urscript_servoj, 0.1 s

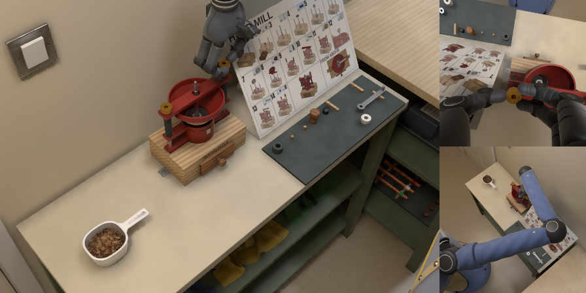R joints 113 43 -118 108 -74 11 71, 745 -280 238, 0 -1 -100, 15 99 -1, 16, tips 0 -21 158, 15 18 160, -15 17 160. Torso joints 710. Base. Camera 243 515 1095, 34 -53 -78, -84 -55 0
servoj([1.9740, 0.7497, -2.0651, 1.8765, -1.2941, 0.1998, 1.2337])
rq_move(228)
set_thumb([0.000, -0.021, 0.158])
set_index([0.015, 0.018, 0.160])
set_middle([-0.015, 0.017, 0.160])
set_torso([0.710])
set_base([0.000, 0.000, 0.0000])

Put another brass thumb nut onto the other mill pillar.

servoj([1.9611, 0.7477, -2.0675, 1.8784, -1.2885, 0.1810, 1.2381])
rq_move(253)
set_thumb([0.000, -0.014, 0.155])
set_index([0.015, 0.012, 0.157])
set_middle([-0.015, 0.011, 0.157])
set_base([0.000, 0.000, -0.0001])
